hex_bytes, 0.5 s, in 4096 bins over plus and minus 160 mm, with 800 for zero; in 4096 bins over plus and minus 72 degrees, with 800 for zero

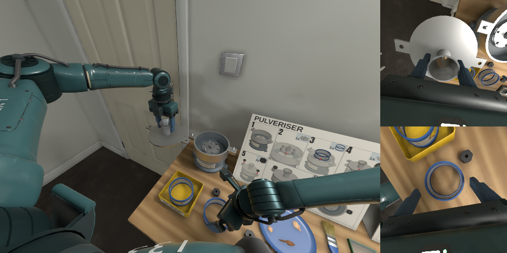R 105 489 188, -26 94 24, 70 1 72, 110. L -105 355 471, 1 100 0, 88 0 -47, 57. Base. Camera 563, 0 60 80, 100 0 0

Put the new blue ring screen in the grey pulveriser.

809812987800800800000800800800800800800913800800800
